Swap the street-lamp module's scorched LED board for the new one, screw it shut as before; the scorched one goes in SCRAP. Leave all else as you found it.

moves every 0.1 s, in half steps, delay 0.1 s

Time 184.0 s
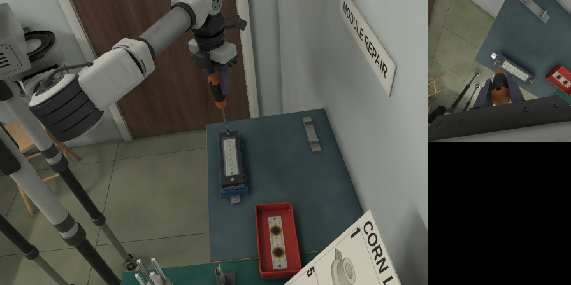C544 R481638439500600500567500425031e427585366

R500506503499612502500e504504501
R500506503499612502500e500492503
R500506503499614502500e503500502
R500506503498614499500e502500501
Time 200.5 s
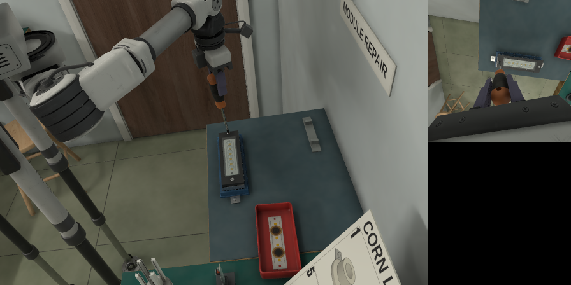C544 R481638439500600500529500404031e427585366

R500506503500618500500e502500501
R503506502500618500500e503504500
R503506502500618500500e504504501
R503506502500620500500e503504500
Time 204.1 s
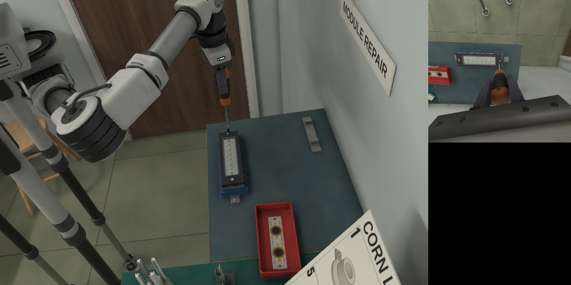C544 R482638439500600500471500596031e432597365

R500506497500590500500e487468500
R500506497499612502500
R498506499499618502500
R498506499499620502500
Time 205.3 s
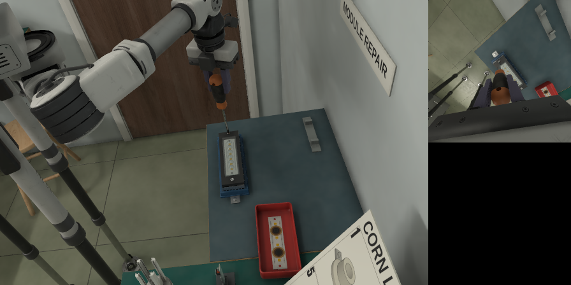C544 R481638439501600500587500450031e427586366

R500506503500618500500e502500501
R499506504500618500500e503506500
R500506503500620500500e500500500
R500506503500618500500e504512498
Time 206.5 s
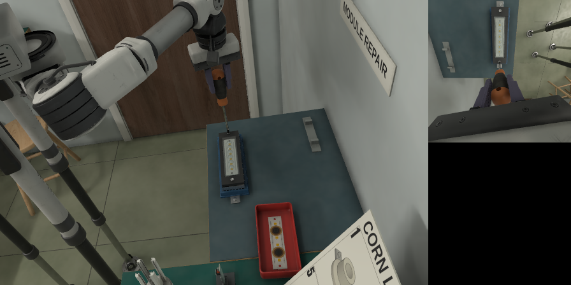C544 R481638440500600500404500473031e427584367

R497492500500408500500
R498500499500388500500e511534493
R498500499500384500500
R498500499500382500500
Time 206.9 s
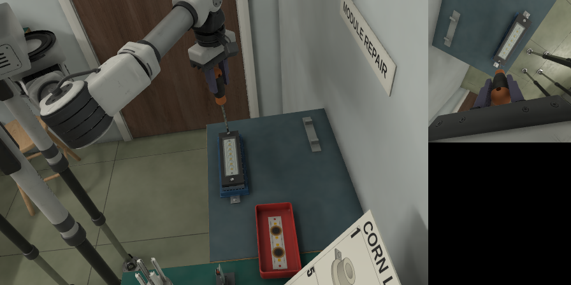C544 R481637440500600500447500415031e429591365

R498500499500382500500
R498500499500384500500e502514497
R498500499500384500500e498500499
R500500497500382500500e494490498
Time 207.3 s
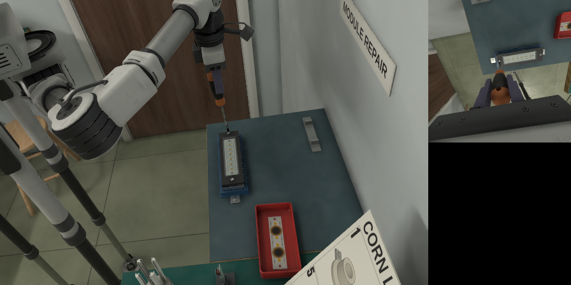C544 R481637439500600499530499405031e431595365

R501500498502382501500e497498498
R501500498502382501500e498502499
R501500498500382500500e498500499
R501498498501384498500e501508498
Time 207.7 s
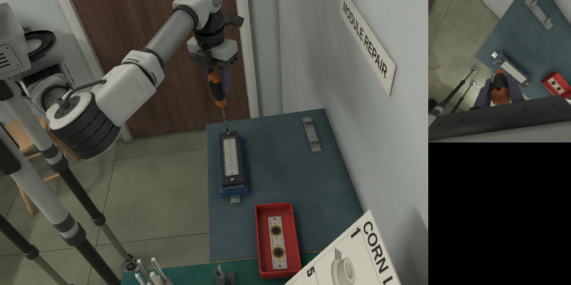C544 R481637439500600500593500462031e430594365

R503498500500384500500e500496500
R503500500500382500500
R503500500500382500500e499494502
R502502501502382501500e500500500
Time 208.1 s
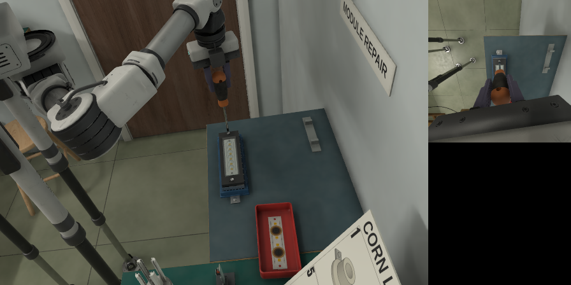C544 R481637439500600500593500536031e431595365

R502498501500382500500e500494503
R503500502500382500500e502498501
R502500501500384500500e503500502
R502500501500384500500e500498500
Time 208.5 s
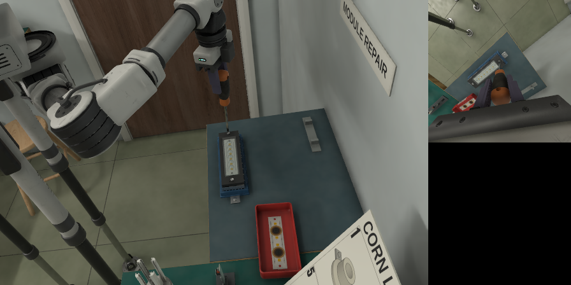C544 R482637439500600500523500597031e431594365

R502500501500390500500
R500498500500430500500
R500500500500474500500
R500500500
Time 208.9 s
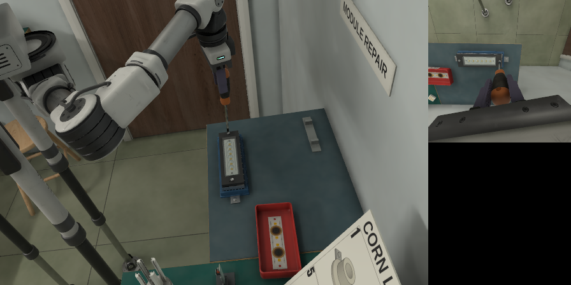C544 R482637439500600500471500596031e432596365

hold
R500500500500500500500
R500508500
R500516500500508500500
R500514500500546500500e492488497
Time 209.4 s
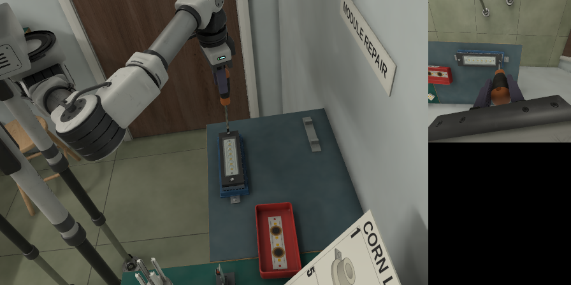C544 R482638439500600500471500596031e432597365

R500506497500586500500e486468499
R500506497500608500500
R500506497499614502500
R498506499499614502500
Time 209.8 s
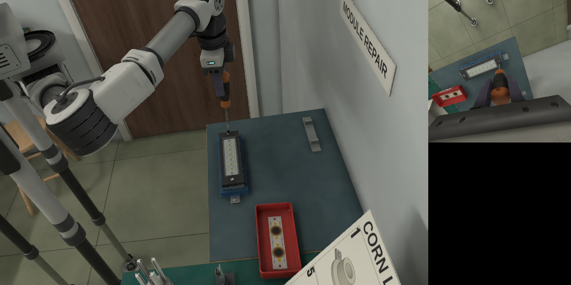C544 R482639439500600500532500595031e429590365

R497506498500614500500
R497506498500612500500e492486501
R498506499499612502500e497492500
R497506500499614502500e503504500
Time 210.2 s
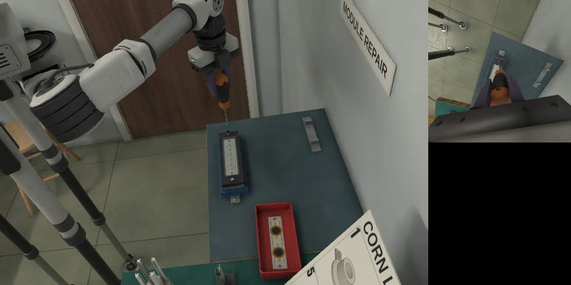C544 R481639438501600500587499550031e427586366

R497506500499614502500e498498499
R496506502500614500500e500502500
R496506502500606500500e500502500
R499506502499568502500
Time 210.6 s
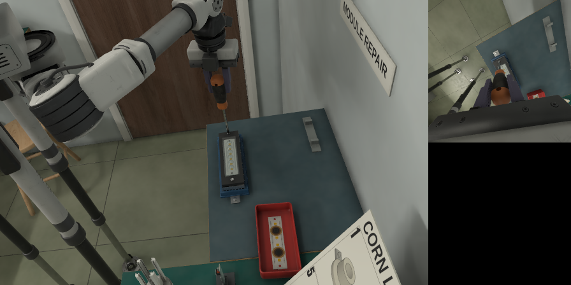C544 R481639439501600500592499461031e427585366

R500506500499528502500
hold
R500506500500502500500
R500506500500508500500
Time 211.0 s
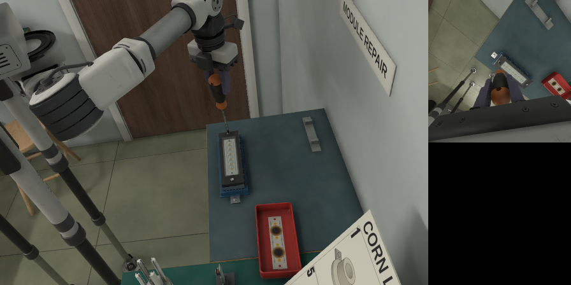C544 R481639439500600500582500443031e427585366

R500506500500544500500e501510496
R499506502500582500500e503506500
R499506502500602500500e500496503
R500506503500600500500e503506500
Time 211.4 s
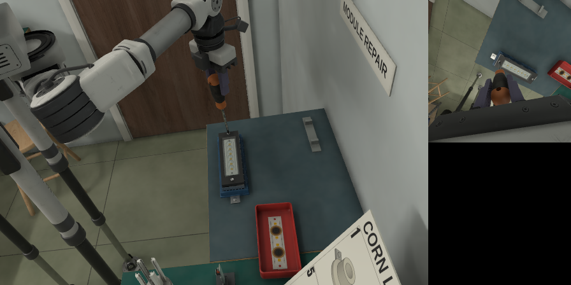C544 R481639439500600500562500421031e427585366

R500506503500566500500
hold
R500506500
hold
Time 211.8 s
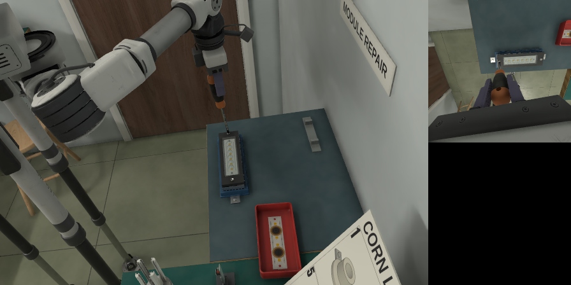C544 R481639439500600500520500402031e427585366

hold
R500506500500498500500
R500500500500490500500
R501478496500476500500
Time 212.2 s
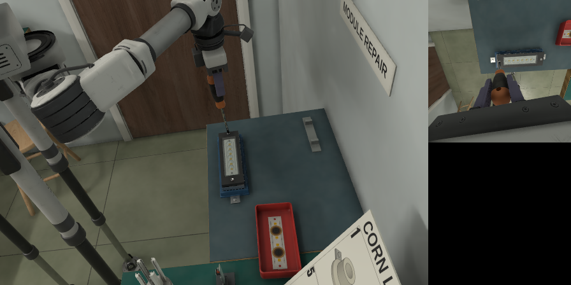C544 R481639439501600500522500403031e427586366

R501454486500462500500
R501458453500438500500
R503478418500418500500
R505494400500408500500e451534459
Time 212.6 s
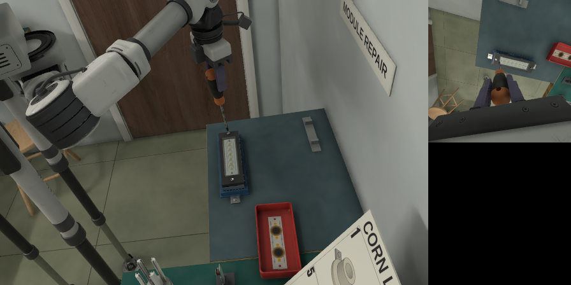C544 R481631430501600500561500421031e422589361

R503500396499406502500e447524464
R503500396499406502500e442506470
R505502397500408500500e443502475
R505502410500416500500e448492482
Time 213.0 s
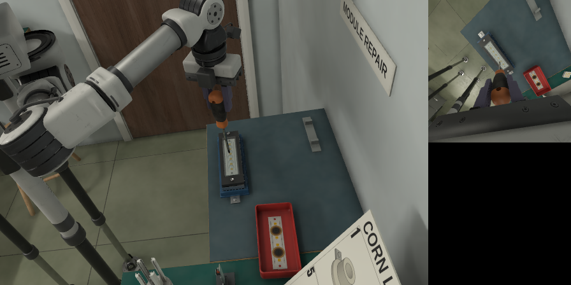C544 R482631407500600500597500477031e411592355

R503506428500430500500e464500487
R502514456498448499500e482512491
R502522478498464499500e493522492
R502520494500476500500e501518496
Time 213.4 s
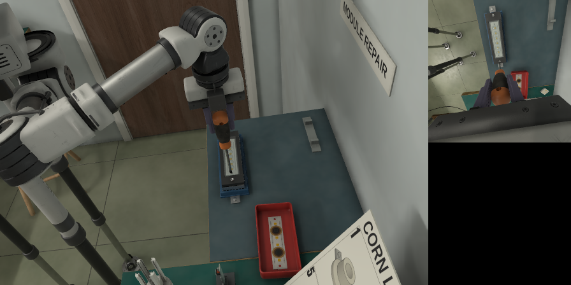C544 R483634397500600500599500515031e406593353

R500516500500486500500e501508498
Re503506500
hold
hold
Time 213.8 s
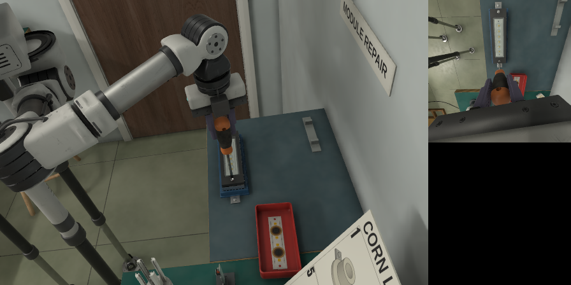C544 R483636396500600500597500524031e406596352

R499510502
R499518502500506500500
R499514502500544500500
R497504500500586500500
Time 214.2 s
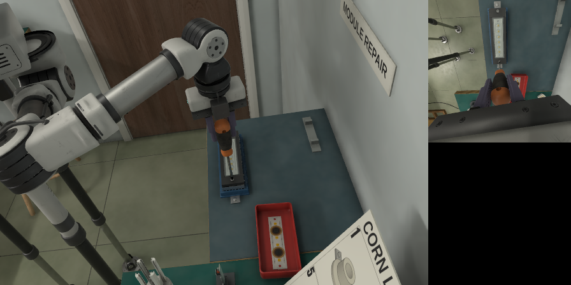C544 R483638397500600500599500511031e405596352

R497504500500606500500
R499504502502612501500
R499504502502612501500e488460509
R498504503500610500500
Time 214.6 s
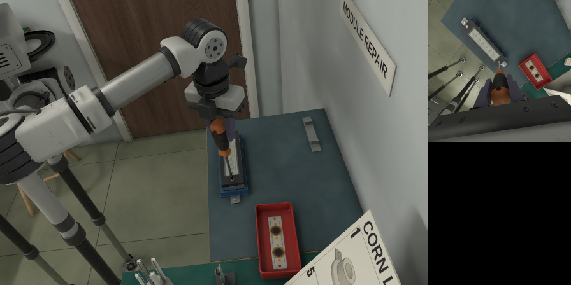C544 R482638397500600500578500437031e403589353

R499504504500610500500
R499504504502612501500e500494503
R500504503502612501500e502500501
R500504503502610501500e503504500
